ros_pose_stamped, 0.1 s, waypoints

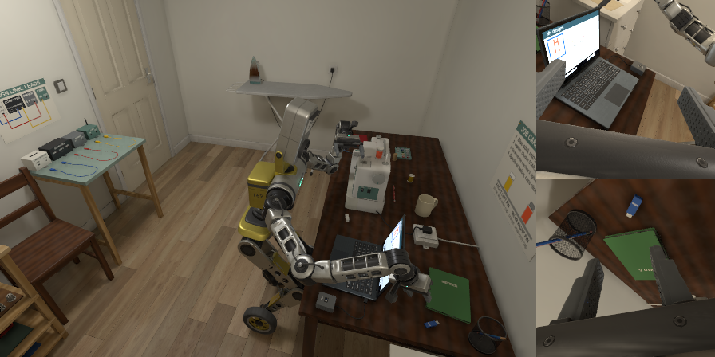R 597 -403 209, 48 19 -85, -83 40 -38, 46. L 306 185 371, 25 -94 -24, -95 -28 11, 110. Base. Camera 327 -1109 1090, -26 78 -57, 95 30 -3
right_pose: {position: {x: 0.5966, y: -0.4033, z: 0.2085}, orientation: {x: -0.546, y: 0.793, z: -0.061, w: 0.264}}
right_gripper: {position: 0.0461}
left_pose: {position: {x: 0.3064, y: 0.1845, z: 0.3713}, orientation: {x: 0.649, y: -0.443, z: 0.468, w: 0.404}}
left_gripper: {position: 0.1100}
base: {forward: 0.0000, left: 0.0000, turn_left: 0.000}

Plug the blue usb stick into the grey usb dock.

right_pose: {position: {x: 0.6410, y: -0.3867, z: 0.1237}, orientation: {x: -0.367, y: 0.894, z: 0.021, w: 0.256}}
left_pose: {position: {x: 0.3065, y: 0.1845, z: 0.3717}, orientation: {x: 0.649, y: -0.443, z: 0.468, w: 0.405}}
base: {forward: -0.0002, left: 0.0001, turn_left: 0.000}
